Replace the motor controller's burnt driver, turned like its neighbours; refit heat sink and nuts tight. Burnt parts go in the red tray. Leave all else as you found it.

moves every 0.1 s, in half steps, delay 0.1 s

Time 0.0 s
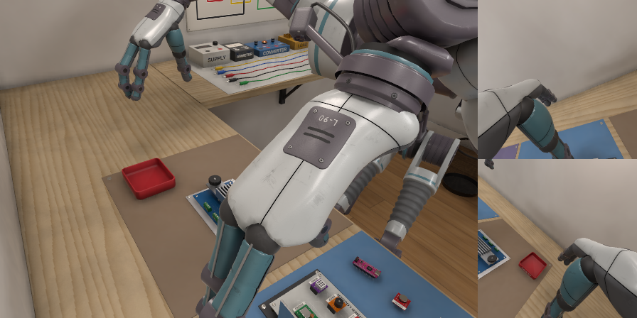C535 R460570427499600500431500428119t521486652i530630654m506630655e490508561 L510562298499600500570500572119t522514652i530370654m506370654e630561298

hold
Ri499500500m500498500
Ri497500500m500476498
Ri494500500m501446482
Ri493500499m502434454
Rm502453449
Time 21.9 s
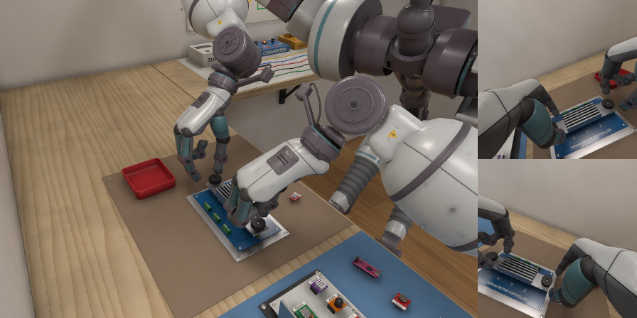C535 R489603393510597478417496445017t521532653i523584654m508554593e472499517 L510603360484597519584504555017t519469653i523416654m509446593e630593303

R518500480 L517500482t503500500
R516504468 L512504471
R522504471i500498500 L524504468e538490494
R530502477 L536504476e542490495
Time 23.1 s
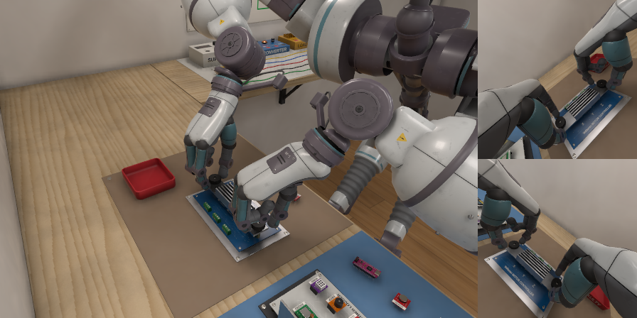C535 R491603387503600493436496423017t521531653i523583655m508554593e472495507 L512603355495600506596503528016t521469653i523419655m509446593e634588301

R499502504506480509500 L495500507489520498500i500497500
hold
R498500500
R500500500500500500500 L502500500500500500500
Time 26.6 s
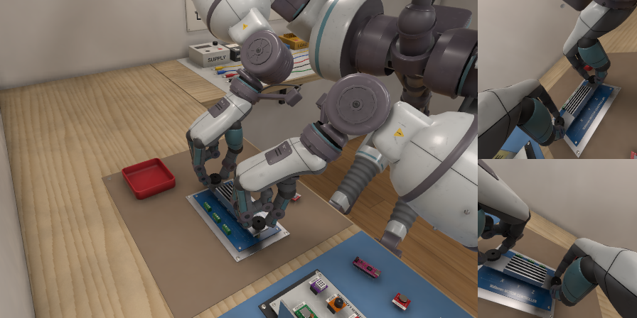C535 R492603387497600498408497461009t520537653i523577655m509556578e472493491 L512602356496600500599504516009t521462653i523421655m509444579e632586301

R502500502500508502500
R502498500500470502500 L502498500500500500500
R500498500500436500500
R498498500500416498500
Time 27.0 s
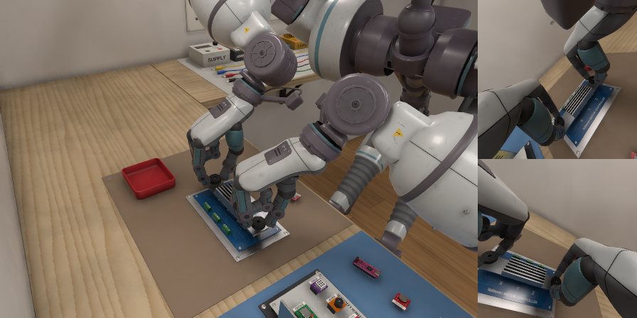C535 R492603387496600499410496456009t521537653i523577655m509556578e469497489 L512602356496600500599504516009t521462653i523421655m509444579e632586301

R498498500500410498500e481556619
R500498500498414498500
R500498500498420498500t497513497i503484495
R498496500498434498500 L500500500
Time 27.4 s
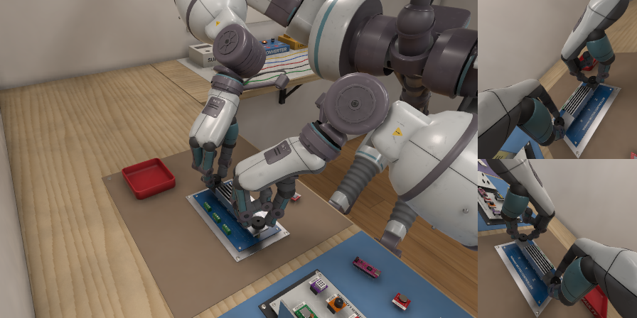C535 R492603387498600498453497412008t526538653i523577655m509556578e466507511 L512602356496600499599504516009t521462653i523421655m509444579e632586301

R496494499498452498500
R494494499498472498500t494512496
R496494501498494498500
R496494501498506498500
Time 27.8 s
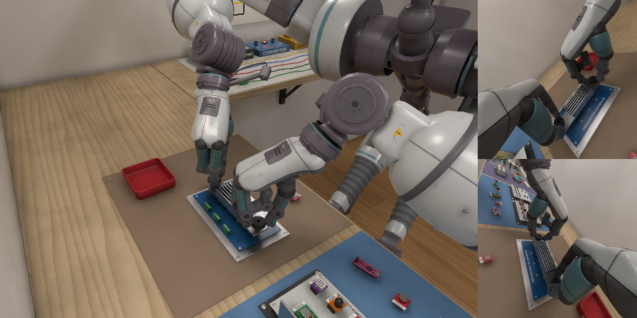C535 R492602387499600497481497402008t525537653i524575655m509556578e467509518 L512602356496600499599504516009t521462653i523421655m509444579e632586301

hold
R494500499500502500500
hold
hold
R494484501i501488496 L498486500t501489497
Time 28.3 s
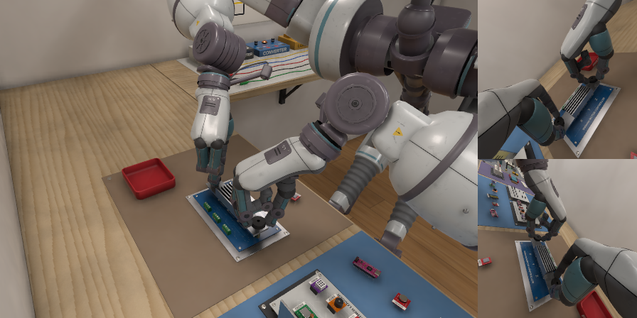C535 R492602387499600496478496402008t522537653i525575654m509556578e467510519 L512602356496600499599504516009t521462653i523421655m509444579e632586301

R492472500500502500500t498512497i501489496 L496472499
R484470491500508500500t501509498i500496499 L486470491
R471480482502514500500t502503500i500499500 L471480482t501489497i502510497
R454492467502522500500t500491503i498511504m500499504 L454494469e474488502
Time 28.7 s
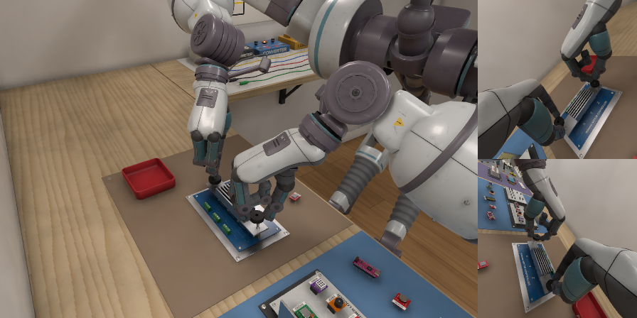C535 R491598386499600496476496403000t521547650i525565651m509556578e468508520 L510598356496600499599504516009t521462653i523421655m509444579e630583301

R463502473500518500500t500494503i499507503m500499515 L463500473
R483502489t499499502i499503502 L485502487
Rt500504501i500497501
Rt500506500i500496500
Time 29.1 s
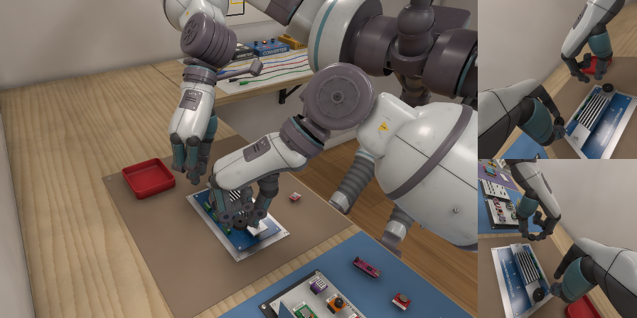C535 R484597381500600497466497406001t521542653i524573655m509554591e468505515 L504597351497600500599503516009t522462653i524421654m509444579e627582301

Rt500506500i500494500
Rt500506500i501494500
Rt500501499i500497499
R505500503500504500500t500497499i500501499 L495500497
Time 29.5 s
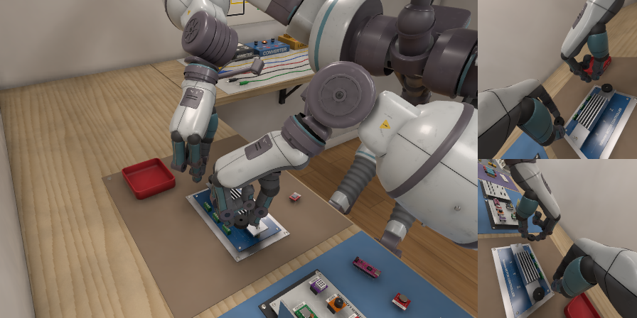C535 R484597382499600496466496406000t521549654i525567656m509555593e468505515 L504597351496600499599504516009t522462653i524421654m509444579e627582301

R510500506500508500500t500491500i498513501 L488500492
R512502508500510500500t500487500i497522501 L483502489
R512504508500510500500t500487500i497519500 L481502488
R512504508500510500500i499510498 L479504486
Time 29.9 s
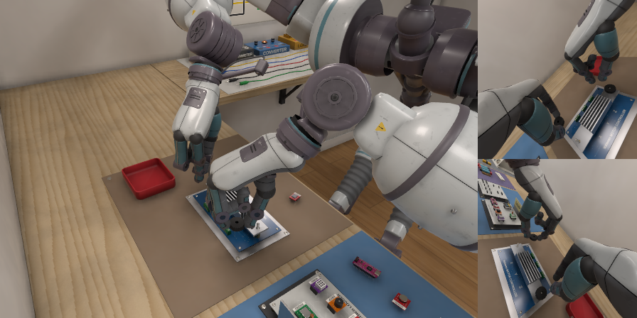C535 R486597383499600496461496408004t521540653i523575657m509555593e468505515 L502597350496600499599504516009t522462653i524421654m509444579e625582301

R514504509500510500500 L478506484
R514504509500510500500i500501499 L478510482
R514504509500510500500 L476510483
R512506508502510502500 L476512485
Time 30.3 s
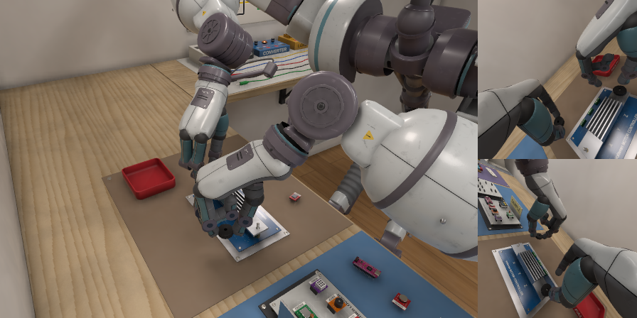C535 R488598385499600496454496411017t521532653i523584655m509555593e468505514 L497598346497600500599503516009t522462653i524421654m509444579e623583302

R510508506502508502500 L479514488
R509510504500508500500 L485518489
R507510505500506500500 L490522492
R505510505 L492524493
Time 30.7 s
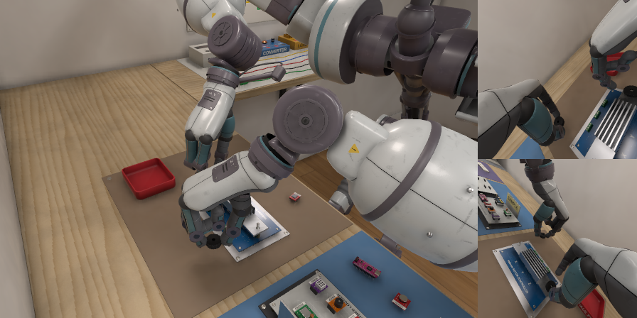C535 R491599386498600497448496414017t521532653i523584654m509555593e468504513 L493601344497600500599503516009t522462653i524421654m509444579e621584303

R505510503500502500500 L493522495
R502512502500502500500 L495520497e502502500
R500512502 L498518498
R500510502 L500514498
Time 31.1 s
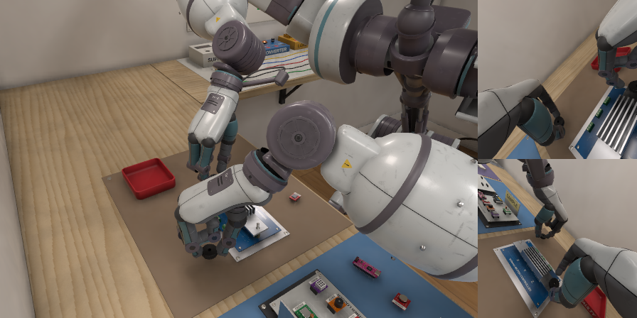C535 R492602387498600497447496416017t521532653i523584654m509555593e467505511 L491606343497600500599503516009t522462653i524421654m509444579e621586303

R500508500 L500514500
R500508500 L500510500
hold
hold
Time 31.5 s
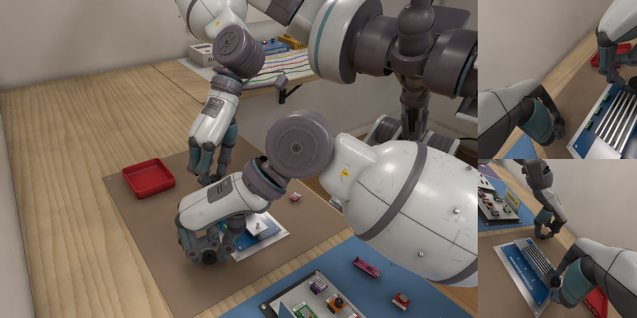C535 R492603387498600497447496416017t521532653i523584654m509555593e467505511 L491609342496600500599504516009t522462653i524421654m509444579e621588303

hold
R502498500t500503500i500499500
R502498500500502500500t500505500i500496500
R500498500t500505500
Rt500501500i500496500
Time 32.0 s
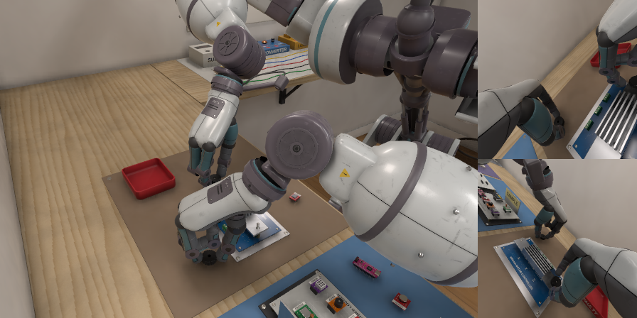C535 R492603387498600497446496416014t521534653i523583655m509555593e467505511 L491609342496600499599504516009t522462653i524421654m509444579e621588303

Rt500499500i500496500
Ri500496500
Rt500501500i500501500
R500498500t501506499i501498499m500500499
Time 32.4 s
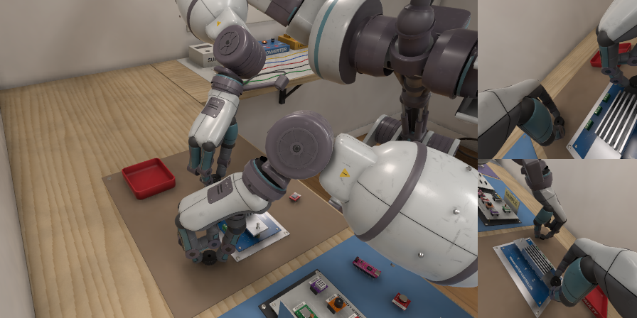C535 R492603387498600497446496416012t521534653i523578655m509555593e467505511 L491609342496600499599504516009t522462653i524421654m509444579e621588303

R500496500t501510498i501494498m500499496
R500494500t501511497i501490497
Ri501491498m500500496
Rm500500496
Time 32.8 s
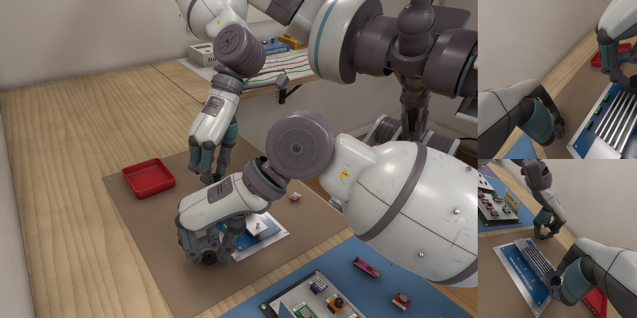C535 R492603387498600497446496416009t521536653i524578654m509554590e467505511 L491609343496600499599504516009t522462653i524421654m509444579e621588303

Rm500500496
Rm500500496
R500498500t502510498i501491497m500500496
R500486500
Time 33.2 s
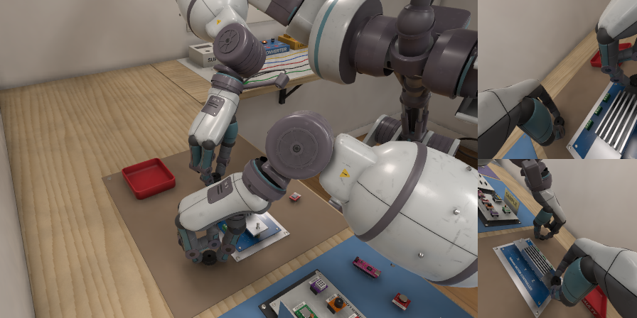C535 R492602387498600497446496416009t521537653i524578654m509554585e467505511 L491609342496600499599504516009t522462653i524421654m509444579e621588303

R498472498i502490497m500500496
R486470491t502511498i501491498
R471478482m500501497
R452492467
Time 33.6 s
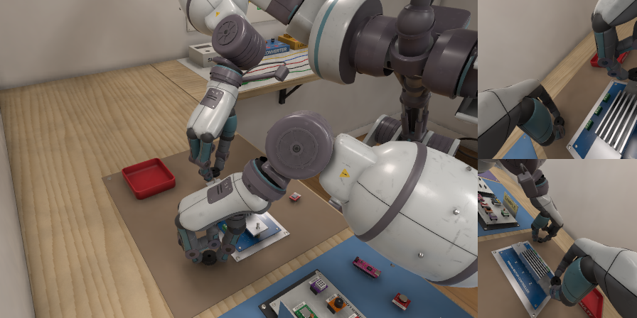C535 R491598386498600497446496416009t521537653i524577654m509555581e469503512 L491609343496600499599504516009t522462653i524421654m509444579e621588303

R435506457
R431516456
R438524460
R454534469
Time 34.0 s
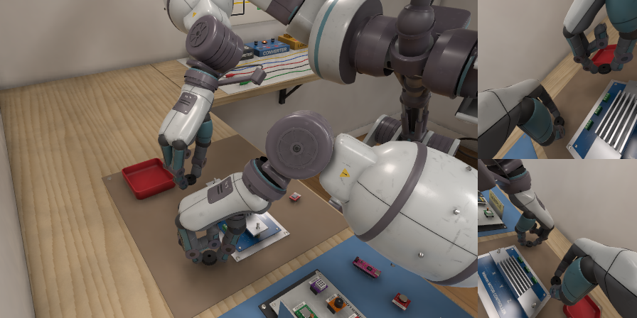C535 R478598378498600498446497416009t521537653i523578655m509555579e468503507 L491609342496600499599504516009t522462653i524421654m509444579e621588303

R471546480
R486546491e482530483
R493536497
R500518500
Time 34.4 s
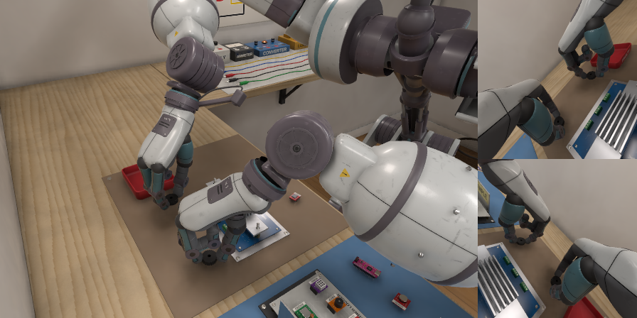C535 R471607373498600498446497416009t521537653i523578655m509555579e465507501 L491609342496600499599504516009t522462653i524421654m509444579e621588303

R502506502 Lt502489497i501510498
hold
hold
R500504500 L500508502
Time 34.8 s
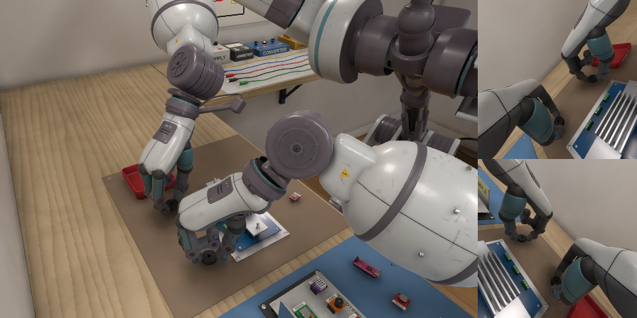C535 R471609373498600497446496416009t521537653i523578655m509555579e464509501 L491609342496600499599504516008t522461653i523420655m509444579e621587303

R500508500 L500514502
R502510500 L500512500
R502510500500498500500
hold
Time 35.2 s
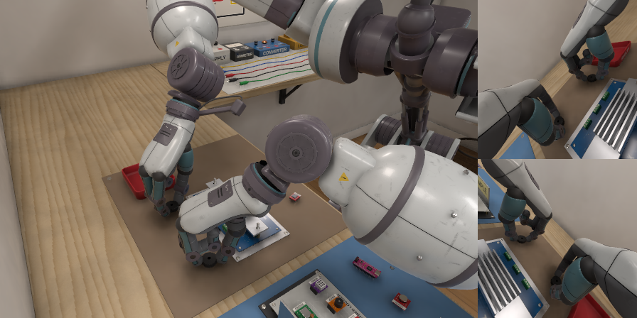C535 R471610373498600497446496416009t521537653i523578655m509555579e463509501 L491611343496600499599504516008t523461653i523420655m509444579e622589304

hold
hold
Rt501505499i501494499 Lt500495499i501506499
Rt500501500i500499500 Lt500501500i500501500
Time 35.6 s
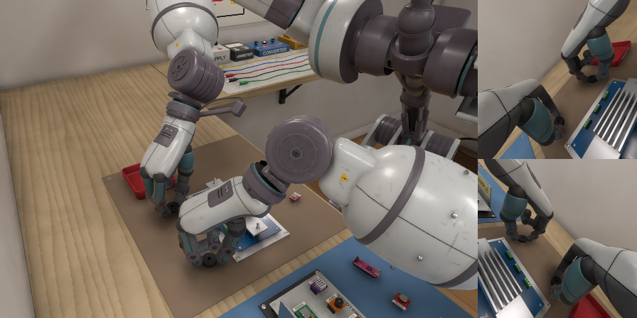C535 R472611373498600497447496416009t521537653i523578655m509555579e463509500 L491611343496600499599504516008t523461653i523420655m509444579e622589304

Rt500499500i500501500 Li500499500
Lt500501500
Rt500498500i500500499 Lt500501500i500499500
Ri500500499
